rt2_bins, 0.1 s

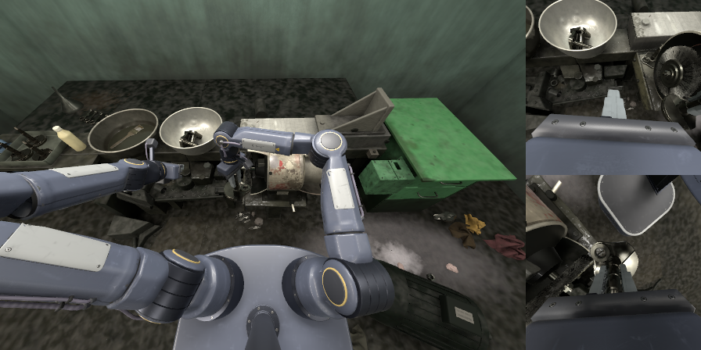R 424 113 233, -19 -2 -98, -81 57 14, 23. L 452 325 296, 66 -12 -74, -18 -98 1, 0. Base. Head 0 56. Camera 44 2 848, 56 0 -83, 0 -100 0

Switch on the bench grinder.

0 128 125 129 128 128 128 255 128 128 128 128 128 128 255 128 128 128 128 128
